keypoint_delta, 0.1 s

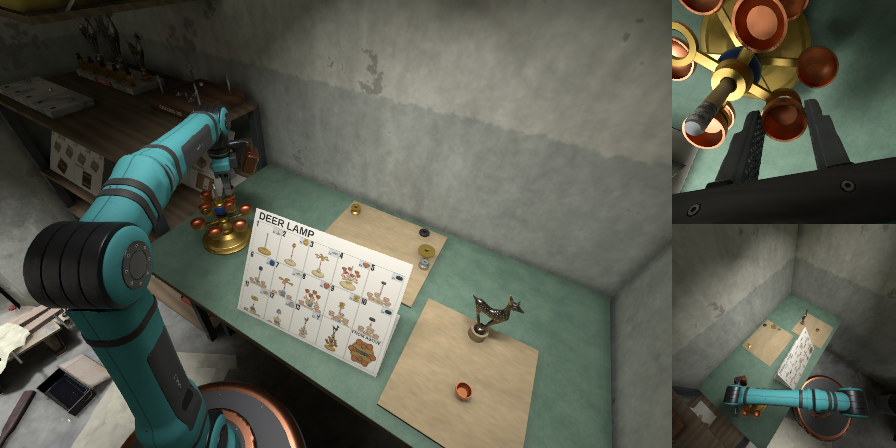R -332 621 844, 0 100 0, -27 0 96, 35. Camera 805, 2 67 74, 100 -2 0

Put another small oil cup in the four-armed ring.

R500508500497501511503501490
